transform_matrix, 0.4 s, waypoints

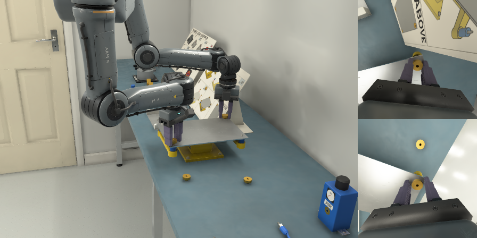R 220 34 114, 1 1 -100, -67 -74 -1, 37. L 429 265 114, 0 0 -100, 98 -18 0, 24. Base. Camera 221 -1138 708, 1 92 -40, 100 -1 2
right matrix: 0.740 -0.672 0.006 0.220 -0.672 -0.740 0.006 0.034 0.000 -0.009 -1.000 0.114; gripper: 0.037
left matrix: 0.178 0.984 -0.002 0.429 0.984 -0.178 -0.004 0.265 -0.004 -0.002 -1.000 0.114; gripper: 0.024
base: 0.000 0.000 0.000

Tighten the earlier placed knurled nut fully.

right matrix: 0.991 0.137 0.004 0.219 0.137 -0.991 0.003 0.034 0.004 -0.002 -1.000 0.112
left matrix: 0.871 0.491 0.003 0.429 0.491 -0.871 -0.005 0.266 0.001 0.006 -1.000 0.113; gripper: 0.000
